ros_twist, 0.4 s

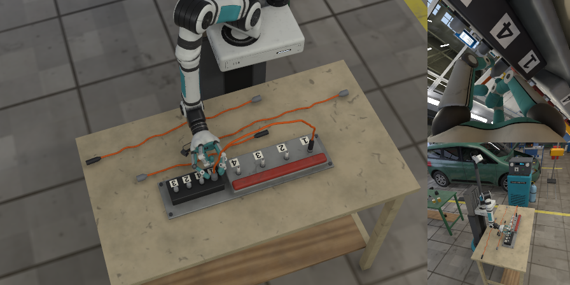R 528 -242 876, 96 4 -27, -1 99 13, 34, tips 0 -26 146, -20 6 94, 14 20 146, -14 20 146, -26 -9 108. Base. Camera 1511 -444 2618, -53 11 -84, 27 96 -4

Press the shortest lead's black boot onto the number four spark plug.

twist: {linear: {x: -0.050, y: -0.001, z: 0.006}, angular: {x: 0.00, y: 0.00, z: 0.00}}
gripper: {position: 0.034}
thumb: {thumb_x: 0.000, thumb_y: -0.004, thumb_z: 0.001}
index: {index_x: 0.000, index_y: 0.000, index_z: 0.000}
middle: {middle_x: 0.000, middle_y: 0.000, middle_z: 0.000}
ring: {ring_x: 0.000, ring_y: 0.000, ring_z: 0.000}
little: {little_x: 0.000, little_y: 0.000, little_z: 0.000}
cmd_vel: {linear: {x: 0.000, y: 0.000}, angular: {z: 0.000}}
